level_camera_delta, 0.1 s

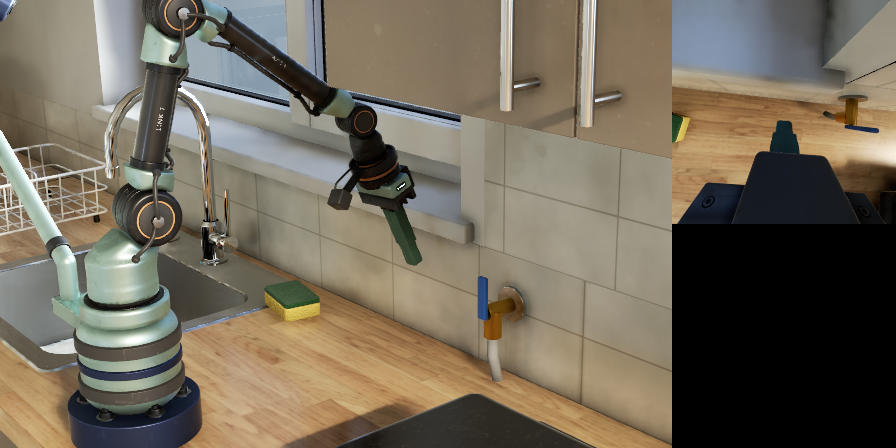R 93 541 1559, 33 93 17, 60 -7 -79, 0. Camera 1615, -1 30 95, 100 3 0

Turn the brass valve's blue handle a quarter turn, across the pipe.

R532502463495500498500
